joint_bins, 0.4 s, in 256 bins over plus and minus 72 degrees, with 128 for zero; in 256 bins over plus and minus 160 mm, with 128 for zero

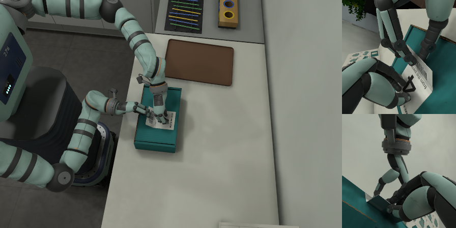R joints 51 20 -71 101 -9 -114 131, 526 -10 105, 82 -7 -56, 55 -16 82, 3, tips 15 28 105, 19 43 105, 3 46 104. L joints 76 35 -67 76 100 -49 -32, 592 -10 90, 35 -6 -94, -2 100 -8, 12, tips 12 -28 104, 18 -52 105, 3 -52 106. Torso joints 229. Base. Camera 627 -389 941, -2 42 -91, 99 10 3

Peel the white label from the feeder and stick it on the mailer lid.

126 128 138 138 143 127 116 138 127 108 128 128 147 129 128 145 129 128 128 128 129 127 128 129 44 128 128 128 128 128 128 128 128 128 128 128 128 128
